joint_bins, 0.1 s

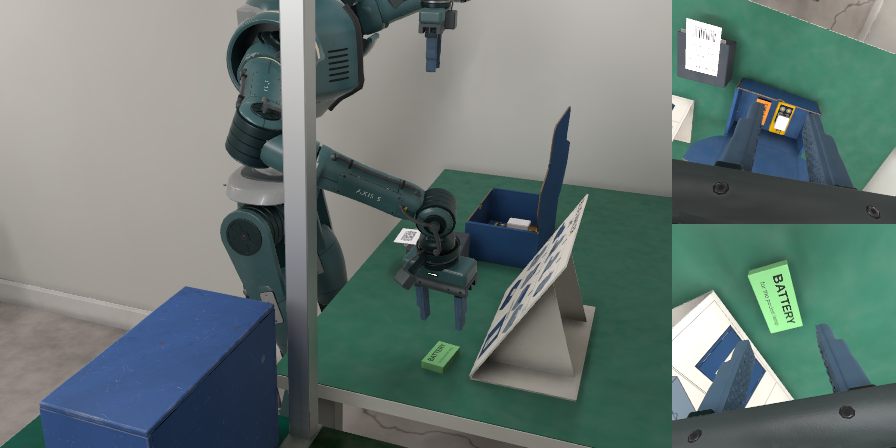R joints 59 74 -81 85 96 -64 -69, 432 -440 85, 6 21 -98, -97 25 0, 54. L joints 109 31 -76 122 117 -101 96, 298 80 400, 1 0 -100, 0 100 0, 35. Torso joints 474. Base. Camera 615 -1631 753, -27 88 -39, 95 30 0

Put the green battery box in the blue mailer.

128 128 128 128 128 128 128 125 128 128 128 128 128 128 128 80 128 128 128 128
